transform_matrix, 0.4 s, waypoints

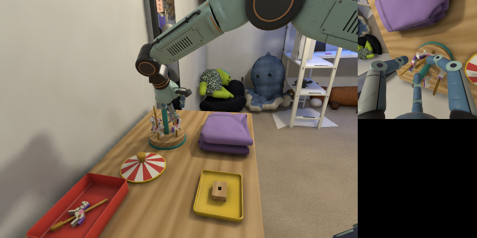R 607 -253 161, -11 -50 -86, 67 60 -44, 44, tips 0 -30 147, 26 15 146, -26 15 146. Base. Camera 380 436 464, 27 -86 -43, -96 -27 -7
matrix: -0.738 0.666 -0.112 0.607 0.619 0.602 -0.505 -0.253 -0.269 -0.442 -0.856 0.161; gripper: 0.044; thumb: 0.000 -0.030 0.147; index: 0.026 0.015 0.146; middle: -0.026 0.015 0.146
base: 0.000 0.000 0.000

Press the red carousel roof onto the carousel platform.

matrix: -0.894 0.413 0.173 0.637 0.320 0.859 -0.400 -0.156 -0.314 -0.303 -0.900 0.138; gripper: 0.052; thumb: 0.000 -0.034 0.147; index: 0.030 0.017 0.146; middle: -0.029 0.017 0.146
